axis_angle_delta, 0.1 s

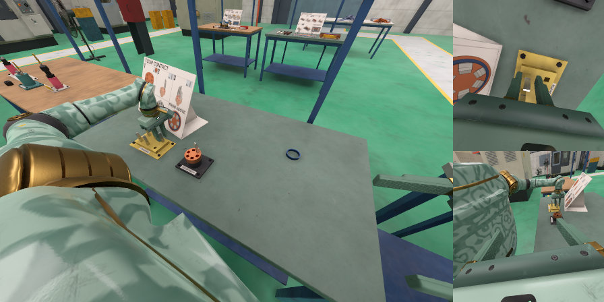R 333 -58 308, -42 89 -19, 90 44 6, 110. L 312 629 54, 0 0 -100, -97 -25 0, 27. Camera 136 56 504, 50 48 -72, 69 -73 0

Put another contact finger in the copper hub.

right position: 0.0 0.0 0.0
left position: 0.1 0.0 0.0; rotation: 0.32 -0.89 -0.32 0.1
